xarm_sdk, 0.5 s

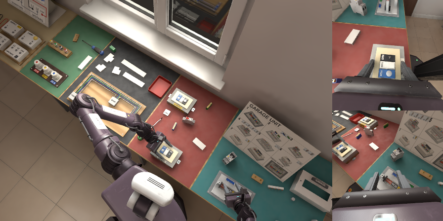R 415 -178 165, 40 58 -71, 82 -57 0, 50. L 307 191 56, 17 -68 -72, -97 -24 0, 75. Base. Camera 72 -61 1508, 26 28 -92, 75 -67 1
right.set_servo_cartesian([415.1, -178.2, 165.3, -179.8, -44.8, 55.0])
right.set_gripper_position(388)
left.set_servo_cartesian([307.1, 190.8, 56.5, -179.9, -44.2, -76.2])
left.set_gripper_position(579)
base.move(0.0, 0.0, 0.0)

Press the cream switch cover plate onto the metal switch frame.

right.set_servo_cartesian([416.6, -178.0, 165.1, -179.7, -44.7, 54.9])
left.set_servo_cartesian([306.4, 190.2, 50.7, -180.1, -43.0, -75.9])
left.set_gripper_position(506)
base.move(0.1, -0.1, 0.0)
